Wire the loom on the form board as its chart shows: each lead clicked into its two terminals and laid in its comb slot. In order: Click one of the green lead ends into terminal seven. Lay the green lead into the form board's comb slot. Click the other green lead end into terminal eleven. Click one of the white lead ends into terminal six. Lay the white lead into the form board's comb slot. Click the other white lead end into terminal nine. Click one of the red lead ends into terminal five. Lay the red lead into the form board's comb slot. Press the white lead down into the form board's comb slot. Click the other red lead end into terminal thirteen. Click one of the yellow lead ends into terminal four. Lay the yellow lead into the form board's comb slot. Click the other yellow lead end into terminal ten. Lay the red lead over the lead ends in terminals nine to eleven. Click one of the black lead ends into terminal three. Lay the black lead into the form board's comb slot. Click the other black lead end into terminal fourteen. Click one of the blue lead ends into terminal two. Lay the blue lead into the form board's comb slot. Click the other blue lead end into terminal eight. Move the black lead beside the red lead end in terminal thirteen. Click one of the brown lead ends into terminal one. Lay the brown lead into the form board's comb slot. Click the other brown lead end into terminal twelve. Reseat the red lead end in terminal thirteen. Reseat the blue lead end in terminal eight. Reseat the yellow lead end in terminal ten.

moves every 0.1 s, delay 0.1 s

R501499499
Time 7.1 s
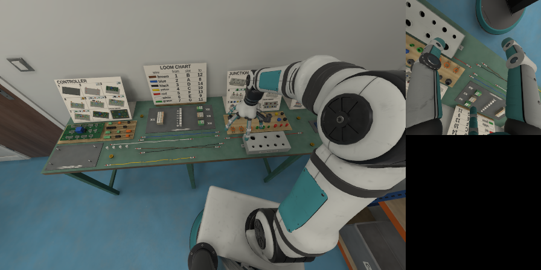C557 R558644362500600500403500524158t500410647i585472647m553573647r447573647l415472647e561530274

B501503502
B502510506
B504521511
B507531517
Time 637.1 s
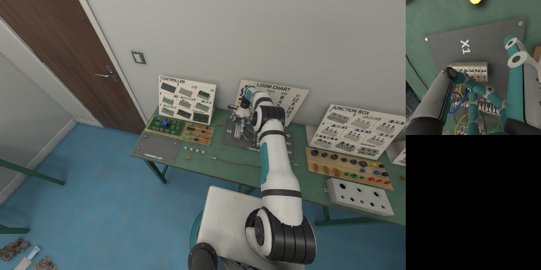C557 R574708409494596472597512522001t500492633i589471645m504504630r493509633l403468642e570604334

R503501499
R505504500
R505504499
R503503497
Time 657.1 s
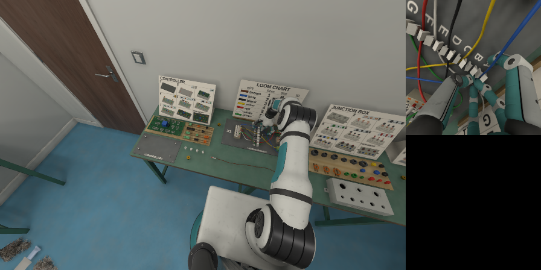C557 R617719408500600500551500586009t500491647i553483646m506507647r489516647l447483647e590598329

Rt500496500
Rt500495500m502503500r500499500
Rm502503500
hold
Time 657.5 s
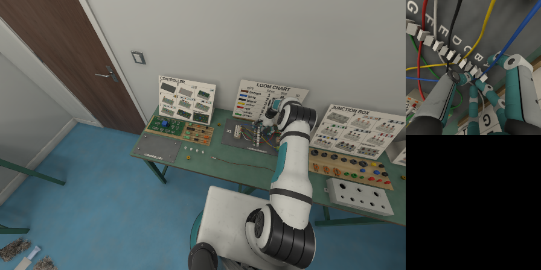C557 R617719408500600500551500586016t500485647i553483646m508511647r489516647l447483647e590598329

Rm502503500
Rm501502500
hold
hold
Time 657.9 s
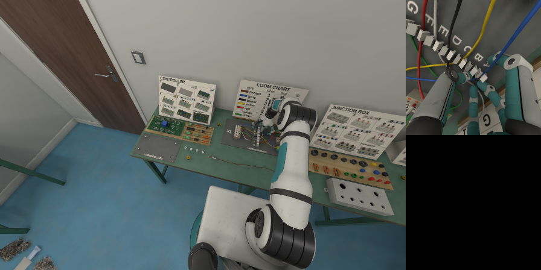C557 R617719408500600500551500586019t500484647i553483646m510513647r489516647l447483647e590598329

R501500496500507500500
R503498496500514500500
R503497495500518500500
R502495495500518500500
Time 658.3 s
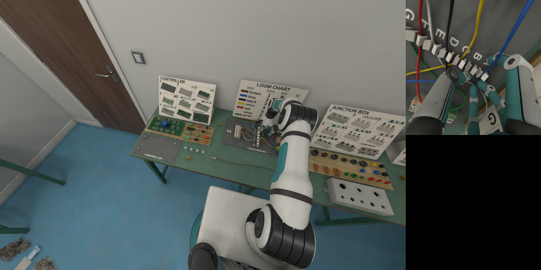C557 R618719407501600500565500576018t500484647i553483646m510514647r490515647l447483647e590597328

R501491496500512500500
R501487498500505500500
R500485499500502500500
R500485499500502500500
